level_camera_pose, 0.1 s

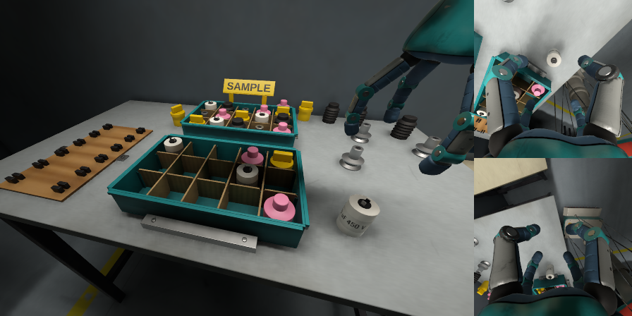R 465 84 18, 0 100 0, -96 0 -29, 56, tips 0 -34 123, 34 0 124, 0 34 123, -35 0 124. L 197 97 177, 0 100 0, 94 0 -33, 98, tips 0 56 123, 55 0 123, 0 -56 123, -55 0 123. Base. Head 29 37. Camera 283, 0 60 80, 100 0 0
R616521254500600500404500471056t500500500i500500500m500500500r500500500 L549524294500600500594500467098t500500500i500500500m500500500r500500500 B500500500 E500500

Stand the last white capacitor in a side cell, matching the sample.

R616521255500600500404500471056m500501500 L550533294i501500500m500500499
